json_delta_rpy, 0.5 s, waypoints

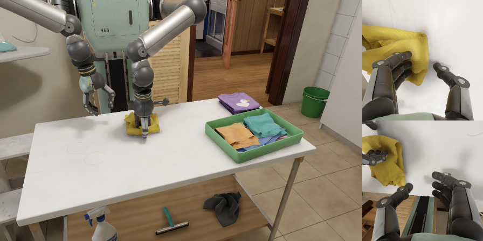R 415 -124 887, 2 21 -98, -3 -98 -21, 40, tips 0 -30 145, 23 28 147, 0 28 147, -23 28 147. L 522 13 825, -13 1 -99, 98 -14 -13, 45, tips 0 32 145, 23 -31 147, 0 -31 147, -23 -30 147. Base. Camera 1362 -164 1374, -80 32 -51, 35 94 3

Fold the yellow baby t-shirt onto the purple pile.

{"right": {"position": {"x": 0.0, "y": 0.6, "z": 0.1}, "rotation": {"roll": -0.4, "pitch": 0.0, "yaw": 0.0}, "thumb": {"thumb_x": 0.0, "thumb_y": -0.5, "thumb_z": 0.3}, "middle": {"middle_x": 0.0, "middle_y": -0.2, "middle_z": 0.0}, "ring": {"ring_x": 0.0, "ring_y": 0.1, "ring_z": 0.0}}, "left": {"position": {"x": -5.0, "y": 0.2, "z": -3.9}, "rotation": {"roll": 0.7, "pitch": 3.5, "yaw": -0.2}, "grip": 0.27, "thumb": {"thumb_x": 0.0, "thumb_y": -8.4, "thumb_z": -1.6}, "index": {"index_x": 0.0, "index_y": 5.1, "index_z": -0.1}, "middle": {"middle_x": 0.0, "middle_y": 5.0, "middle_z": -0.2}, "ring": {"ring_x": 0.0, "ring_y": 5.1, "ring_z": -0.3}}, "base": {"forward": 0.0, "left": -0.3, "turn_left": 0.0}}
